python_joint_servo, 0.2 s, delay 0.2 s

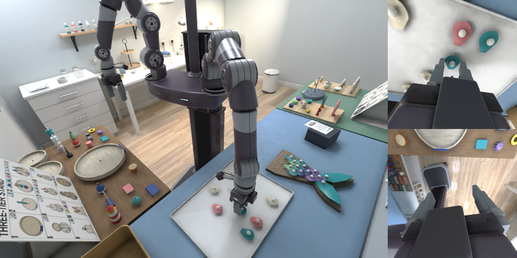R joints 27 -7 27 133 0 27 -27, 260 -289 1099, 0 0 -100, 0 -100 0, 94. L joints 42 51 45 66 1 18 40, 356 453 830, 1 0 -100, 99 -14 1, 38. Torso joints 829. Base. Camera 753 564 1489, -65 -49 -58, -55 83 -8
right.servo_j([0.469, -0.118, 0.468, 2.315, 0.001, 0.477, -0.470])
right.gripper.move(0.094)
left.servo_j([0.732, 0.893, 0.785, 1.149, 0.012, 0.309, 0.691])
left.gripper.move(0.038)
torso.move(0.829)
base.move(0.000, 0.000, 0.000)

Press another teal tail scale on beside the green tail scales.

left.servo_j([0.732, 0.894, 0.784, 1.148, 0.011, 0.312, 0.692])
left.gripper.move(0.000)
base.move(0.000, 0.000, -0.001)
